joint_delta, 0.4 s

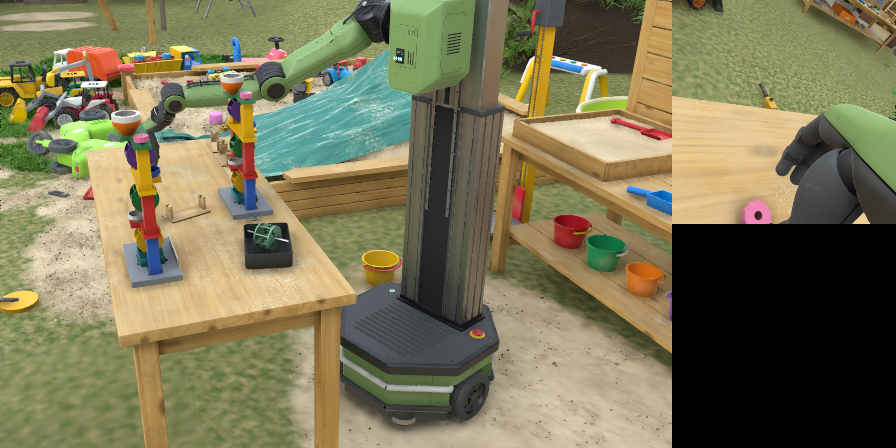R joints 46 34 38 -59 41, 606 -576 66, 0 1 -100, 49 -87 -1, 46, tips 15 17 125, 21 77 125, 4 78 125, -13 78 122. Torso joints 647. Base. Camera 1552 1247 776, -62 -66 -42, -73 68 1

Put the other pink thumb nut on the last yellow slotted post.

R498503518484500499t500500500m500499500r500500500 T466
